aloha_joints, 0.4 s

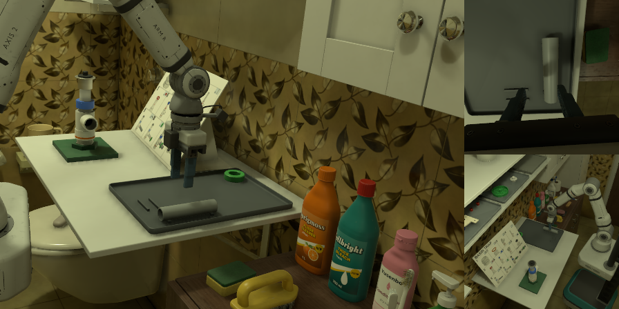R joints -11 21 119 1 41 -3, 496 84 95, -1 1 -100, 22 -97 -1, 50. Torso joints 549. Base. Camera 159 -966 525, 38 87 -31, 93 -37 9
[-0.187, 0.361, 2.075, 0.013, 0.712, -0.048, 0.45, 0.549, 0.000, 0.000, 0.000]

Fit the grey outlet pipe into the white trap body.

[-0.152, 0.379, 2.074, -0.005, 0.692, -0.019, 0.45, 0.549, 0.000, 0.000, 0.000]
